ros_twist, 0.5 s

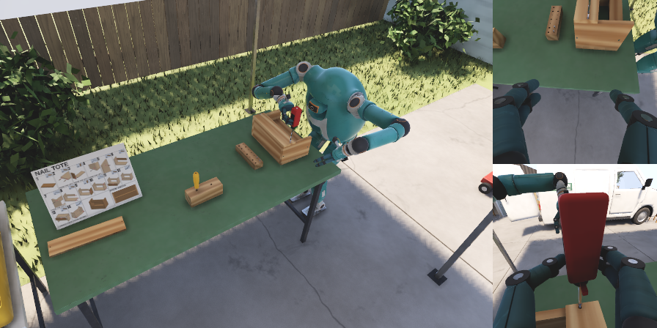R 439 128 308, 15 97 -20, 99 -15 3, 34, tips 0 -19 141, 12 32 148, -12 32 148. L 463 410 251, 10 -60 -79, -99 -5 -9, 107, tips 0 63 146, 12 -61 147, -12 -61 147. Base. Camera 1529 1197 1359, -43 -59 -68, -83 55 5

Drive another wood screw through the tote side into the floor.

right_twist: {linear: {x: 0.008, y: 0.001, z: -0.001}, angular: {x: 0.00, y: 0.00, z: 0.00}}
right_gripper: {position: 0.019}
right_thumb: {thumb_x: 0.000, thumb_y: 0.000, thumb_z: 0.000}
right_index: {index_x: 0.000, index_y: 0.000, index_z: 0.000}
right_middle: {middle_x: 0.000, middle_y: 0.000, middle_z: 0.000}
left_twist: {linear: {x: 0.000, y: 0.000, z: 0.000}, angular: {x: 0.00, y: 0.00, z: 0.00}}
left_gripper: {position: 0.107}
left_thumb: {thumb_x: 0.000, thumb_y: 0.000, thumb_z: 0.000}
left_index: {index_x: 0.000, index_y: 0.000, index_z: 0.000}
left_middle: {middle_x: 0.000, middle_y: 0.000, middle_z: 0.000}
cmd_vel: {linear: {x: 0.000, y: 0.000}, angular: {z: 0.000}}
